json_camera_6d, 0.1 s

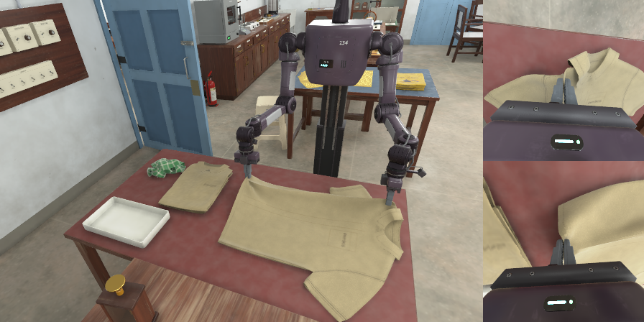R 32 70 1384, 7 92 39, 92 9 -38, 2. L 598 165 1167, 0 91 41, -39 38 -84, 3. Base. Camera 932, -7 -83 -55
{"right": {"position": [0.032, 0.070, 1.384], "rotation": [0.388, -0.385, 0.837, 0.919, 0.092, -0.384], "gripper": 0.002}, "left": {"position": [0.598, 0.165, 1.167], "rotation": [0.922, 0.155, -0.354, -0.387, 0.382, -0.839], "gripper": 0.003}, "base": [0.000, 0.000, 0.000]}

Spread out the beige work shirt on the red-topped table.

{"right": {"position": [0.031, 0.055, 1.374], "rotation": [0.388, -0.357, 0.850, 0.920, 0.096, -0.380], "gripper": 0.000}, "left": {"position": [0.597, 0.150, 1.158], "rotation": [0.922, 0.155, -0.354, -0.387, 0.356, -0.851], "gripper": 0.002}, "base": [0.000, 0.000, 0.000]}
